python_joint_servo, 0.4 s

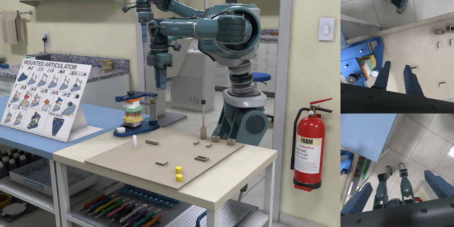R joints 116 37 -92 106 -66 97 -109, 398 -124 1191, 0 0 -100, 0 -100 0, 110. L joints 105 76 -102 126 96 -90 -106, 348 303 1053, -1 -2 -100, -39 92 -1, 29. Torso joints 463. Base. Camera 416 1707 1332, -7 -96 -26, -100 8 -2
right.servo_j([2.029, 0.641, -1.602, 1.857, -1.147, 1.697, -1.903])
right.gripper.move(0.110)
left.servo_j([1.840, 1.320, -1.785, 2.204, 1.672, -1.565, -1.858])
left.gripper.move(0.029)
torso.move(0.463)
base.move(0.000, 0.000, 0.000)

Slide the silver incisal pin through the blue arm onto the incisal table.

right.servo_j([2.029, 0.641, -1.602, 1.858, -1.147, 1.697, -1.903])
left.servo_j([1.842, 1.710, -1.736, 2.418, 1.655, -1.674, -1.777])
